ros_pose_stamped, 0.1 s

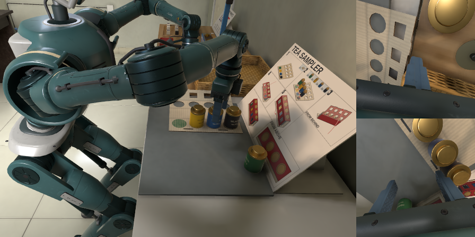R 487 -127 115, 0 0 -100, 46 89 0, 72. L 417 190 74, -1 -25 -97, 2 97 -25, 0. Base. Camera 313 -716 519, 7 80 -59, 100 -4 5
right_pose: {position: {x: 0.4866, y: -0.1271, z: 0.1153}, orientation: {x: -0.235, y: -0.972, z: 0.000, w: 0.001}}
right_gripper: {position: 0.0721}
left_pose: {position: {x: 0.4167, y: 0.1898, z: 0.0735}, orientation: {x: -0.012, y: -0.992, z: 0.126, w: 0.002}}
left_gripper: {position: 0.0000}
base: {forward: 0.0000, left: 0.0000, turn_left: 0.000}

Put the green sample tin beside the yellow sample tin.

right_pose: {position: {x: 0.5163, y: -0.1689, z: 0.1113}, orientation: {x: -0.235, y: -0.972, z: 0.001, w: 0.000}}
left_pose: {position: {x: 0.4168, y: 0.1898, z: 0.0737}, orientation: {x: -0.012, y: -0.992, z: 0.125, w: 0.001}}
left_gripper: {position: 0.0004}
